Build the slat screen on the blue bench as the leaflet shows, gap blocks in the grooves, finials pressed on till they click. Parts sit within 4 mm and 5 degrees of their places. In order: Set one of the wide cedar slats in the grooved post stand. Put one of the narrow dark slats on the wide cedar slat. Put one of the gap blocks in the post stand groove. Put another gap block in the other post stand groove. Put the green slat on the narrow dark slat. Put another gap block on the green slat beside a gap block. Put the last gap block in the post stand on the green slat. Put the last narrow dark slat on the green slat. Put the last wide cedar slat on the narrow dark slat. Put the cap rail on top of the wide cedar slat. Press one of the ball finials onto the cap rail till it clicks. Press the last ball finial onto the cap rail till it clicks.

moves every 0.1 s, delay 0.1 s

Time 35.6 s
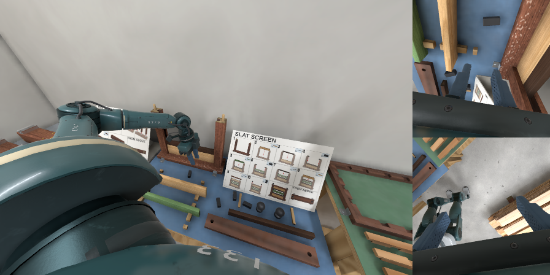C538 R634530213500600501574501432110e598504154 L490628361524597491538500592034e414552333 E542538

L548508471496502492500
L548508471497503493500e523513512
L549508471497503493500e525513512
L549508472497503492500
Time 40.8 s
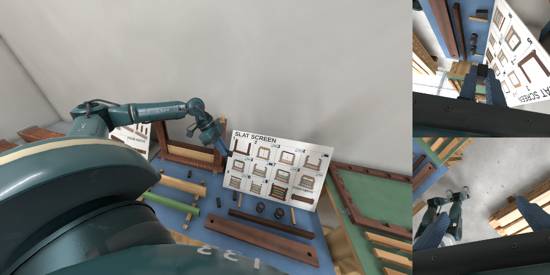C538 R634530213500600501574501432110e598504154 L516595353556579477539500592015e416550335 E542538

L482465530500497500500
L485471537500497500500
L489478544500497500500
L493486548500497501500
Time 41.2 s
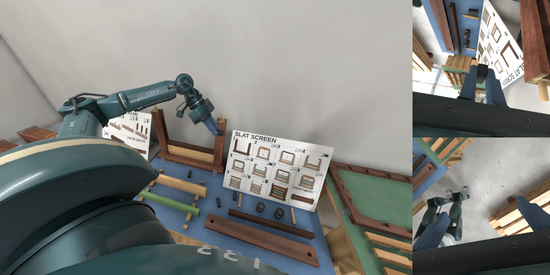C538 R634530213500600501574501432110e598504154 L509580367557579479535500594015e418549336 E542538

L497493546500497501500e524499514
L501498540
L502501532501498500500
L502503522501498500500
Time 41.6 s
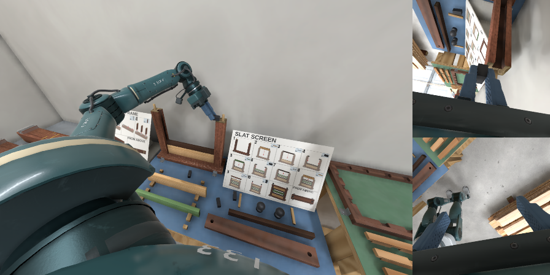C538 R634530213500600501574501432110e598504154 L507577386557579480532501595015e429549342 E542538

L501502512
hold
L500500500
hold
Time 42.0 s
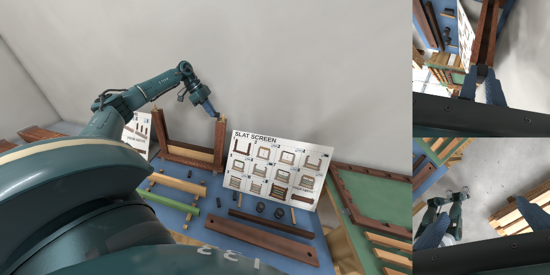C538 R634530213500600501574501432110e598504154 L508578390558580482530500595015e431549342 E542538

L500501500
L501505500
L501510500
L501511499
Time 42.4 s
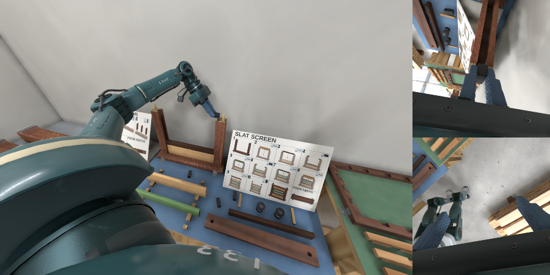C538 R634530213500600501574501432110e598504154 L508579390558580482530500595015e430549342 E542538

L500511500
L500514500500499500500
L500518500
L499525500
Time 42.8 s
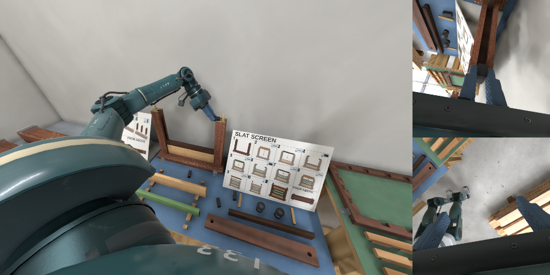C538 R634530213500600501574501432110e598504154 L508585390558580482530500596015e430551342 E542538

L499531500
L500534500
L500535500
L500535500
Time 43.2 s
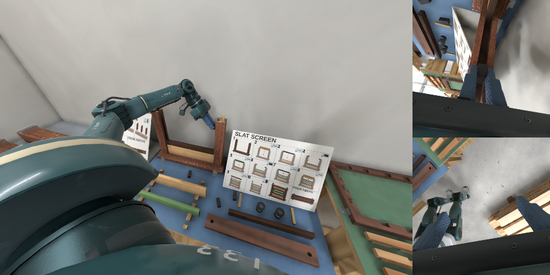C538 R634530213500600501574501432110e598504154 L508598390558580482530500596015e430555341 E542538

L500534500
L500534500
L500535500
L500534500
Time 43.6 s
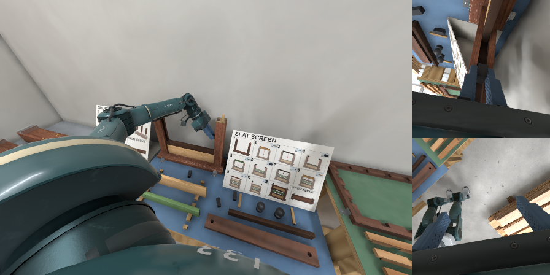C538 R634530213500600501574501432110e598504154 L508613390558580482530500596015e431561341 E542538

L500532500500500500500
L500526500
L500521500
L500515500
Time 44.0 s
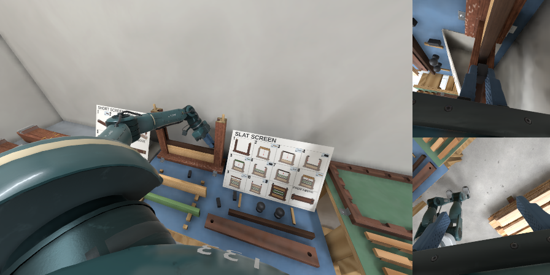C538 R634530213500600501574501432110e598504154 L508626390558580482530500595015e434565340 E542538

L500509500
L500504500
hold
hold
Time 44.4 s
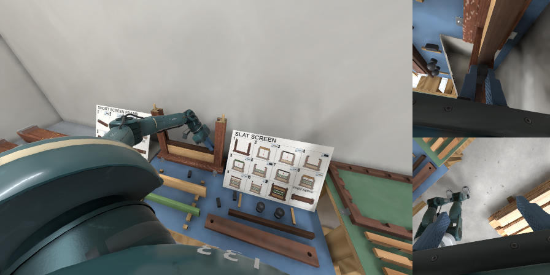C538 R634530213500600501574501432110e598504154 L508630390558580482530500595015e435566341 E542538

L500501500500500500519
hold
hold
hold
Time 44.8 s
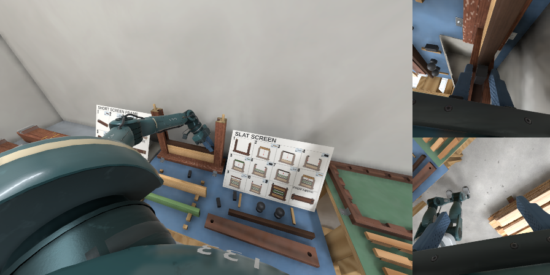C538 R634530213500600501574501432110e598504154 L508630390558580482530500595034e435566340 E542538

hold
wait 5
L497490502
L492479501500501501500
L484472495501503503500
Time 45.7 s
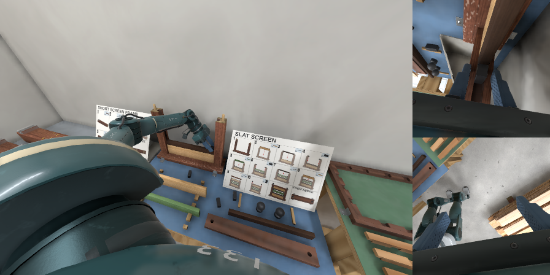C538 R634530213500600501574501432110e598504154 L507627390558580482530500595034e433564340 E542538

L479473486502507506500
L477483477503510509500
L479495471505512511500
L480501469505513512500
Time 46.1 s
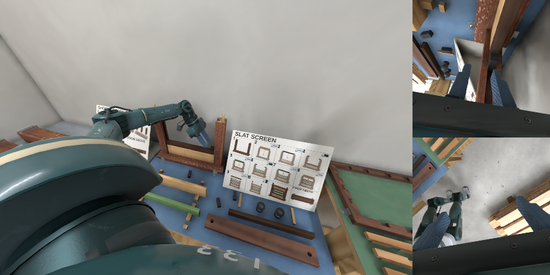C538 R634530213500600501574501432110e598504154 L498618383547586480540500591034e423557338 E542538

L482502469505513512500
L487505471506513511500
L492508472507513510500
L498510472507513510500
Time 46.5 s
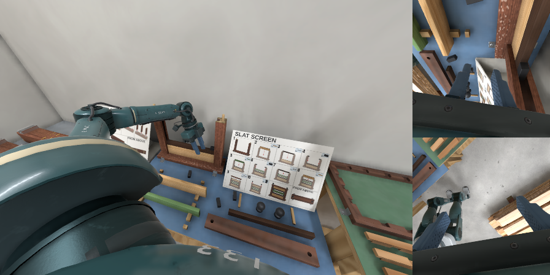C538 R634530213500600501574501432110e598504154 L491620370527594481557500582034e418554335 E542538

L503512473508513510500
L507514475509513510500
L510515475509513509500e512506506
L512516476509513508500e514506507
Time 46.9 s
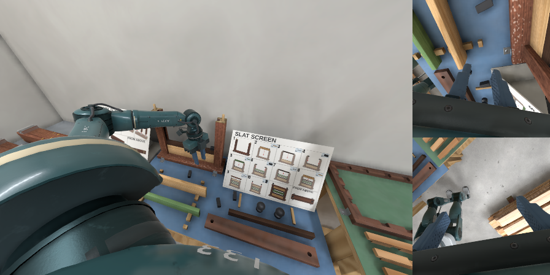C538 R634530213500600501574501432110e598504154 L493625358510599490572500569034e421556337 E542538

L513516477510513508500
L514517477510512508500
L515518477510513507500
L516517477511513506500
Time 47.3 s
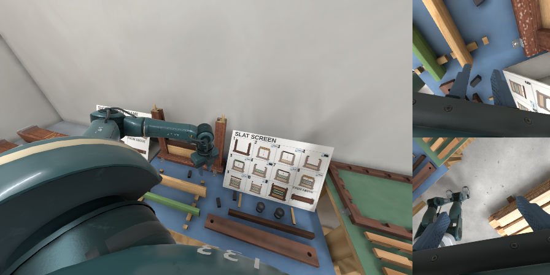C538 R634530213500600501574501432110e598504154 L499633348497600505584500554034e429561340 E542538

L516516478512513506500
L516516478512513506500
L516516478511512505500
L516517478512512504500
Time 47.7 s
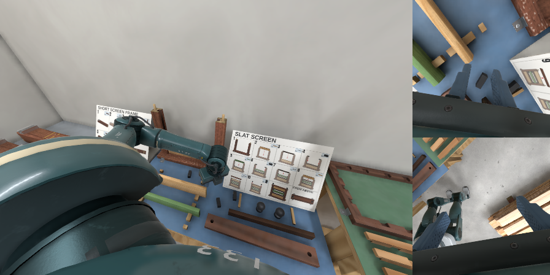C538 R634530213500600501574501432110e598504154 L506640339491597523593500536034e441570341 E542538

L516518480512513503500
L514518483511512503500
L511517487510510502500
L506514493508508501500
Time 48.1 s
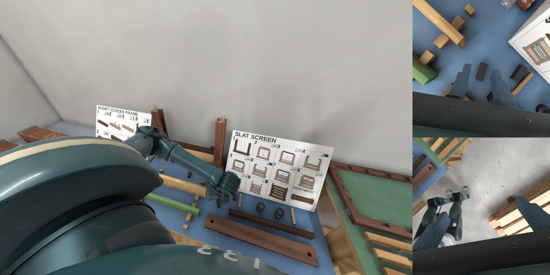C538 R634530213500600501574501432110e598504154 L512648331492591541598500519034e453578340 E542538

L503511497505506501500
L501506500503503500500
hold
hold
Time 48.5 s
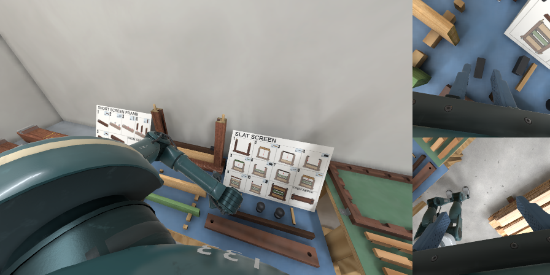C538 R634530213500600501574501432110e598504154 L513652329495588548599500511034e455580339 E542538

hold
L500507500
L500514500
L499518500
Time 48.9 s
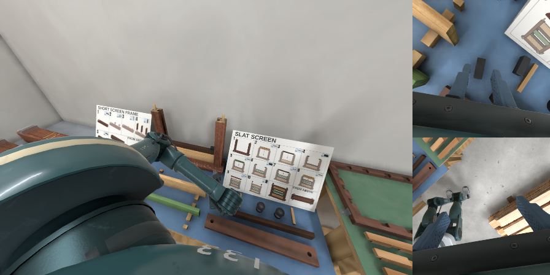C538 R634530213500600501574501432110e598504154 L513654329495588548599499512034e455581338 E542538

L499519500
L500515499
L500511499
L500507500
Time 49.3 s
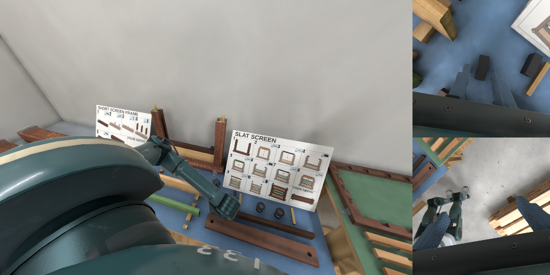C538 R634530213500600501574501432110e598504154 L513661329495588548599500512034e456584337 E542538

L500504500
hold
hold
L500500500500500500466
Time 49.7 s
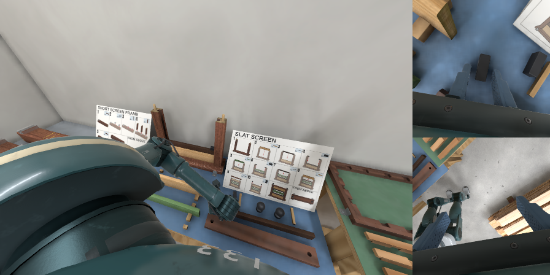C538 R634530213500600501574501432110e598504154 L513662329495588548599499512034e456584336 E542538

hold
hold
hold
hold
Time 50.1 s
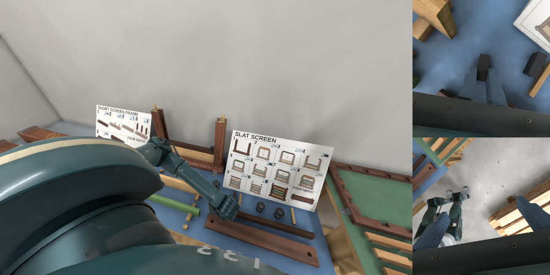C538 R634530213500600501574501432110e598504154 L513662329495588548599499512015e456584336 E542538

hold
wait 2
L500490500
L499479500
L498471503500499500500
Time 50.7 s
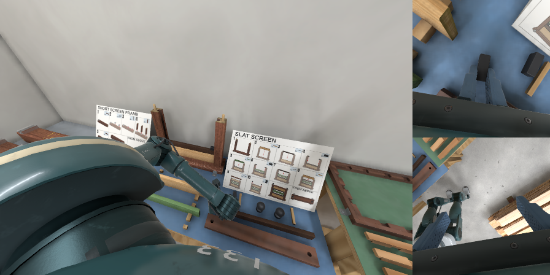C538 R634530213500600501574501432110e598504154 L513658329495588548599499512015e455582337 E542538

L494469506500497500500
L489467512500495500500
L484468516500493501500
L479469521500491501500
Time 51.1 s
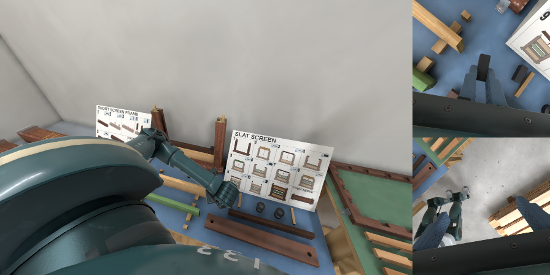C538 R634530213500600501574501432110e598504154 L508644334492588547598499518015e449575341 E542538

L477470524500490500500
L475469526500489500500
L473469527500488500500
L472469528500488501500
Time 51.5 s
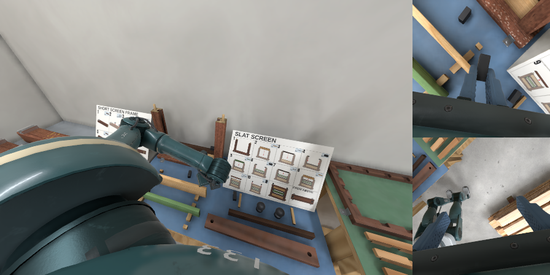C538 R634530213500600501574501432110e598504154 L498630345484588545594499534015e437565341 E542538

L471469529500487501500
L471468529500487500500
L471468529500488500500
L471468529500487501500
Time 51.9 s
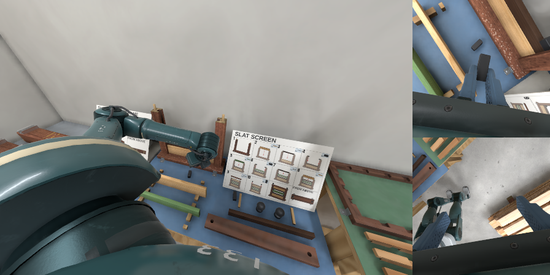C538 R634530213500600501574501432110e598504154 L485616357476588541586499551015e424555339 E542538

L471469529501487501500
L472469529501488500500
L472468528500488500500
L471468528500487500500
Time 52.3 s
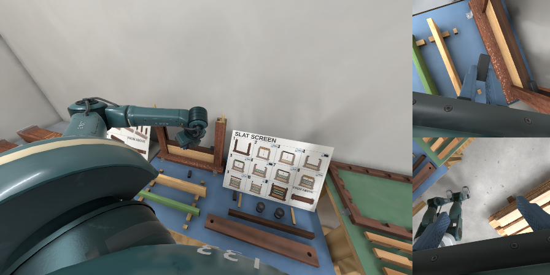C538 R634530213500600501574501432110e598504154 L473602370469588536575500567015e417549335 E542538

L471468529500487500500
L472469529500488501500
L472469529501487501500
L472471530501487500500
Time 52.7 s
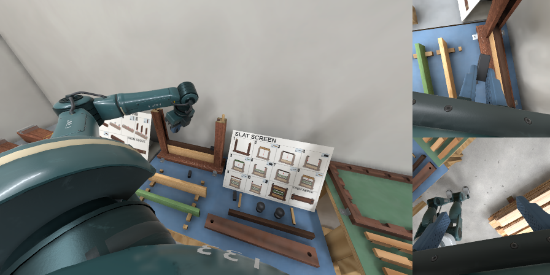C538 R634530213500600501574501432110e598504154 L460588382462588529560500580015e414546334 E542538

L472473533500487500500
L473478536500487501500
L475483538501487501500
L479490539501488501500e519497513
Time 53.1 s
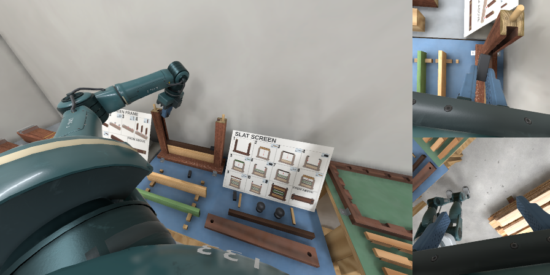C538 R634530213500600501574501432110e598504154 L448578398457588520543500590015e418545336 E542538

L484497537501489501500e523496513
L488501529501492501500
L493503519501495500500
L497502510
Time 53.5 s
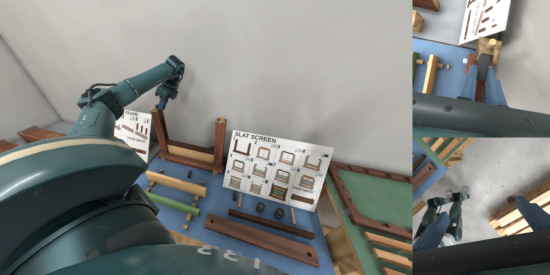C538 R634530213500600501574501432110e598504154 L442578410455588514530500595015e427544341 E542538

hold
hold
hold
L500506500
